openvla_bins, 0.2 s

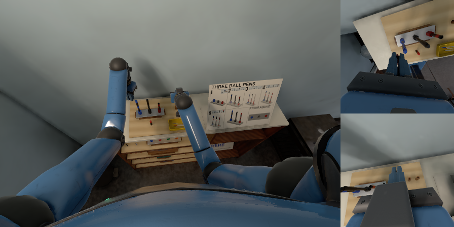R 40 -122 868, -9 -34 94, 99 -10 6, 3. L -225 -89 830, -1 52 85, 95 28 -16, 8. Base. Camera 859, 0 -52 -85

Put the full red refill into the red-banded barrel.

125 138 101 128 128 128 0 128 128 128 128 128 128 1 128 128 128
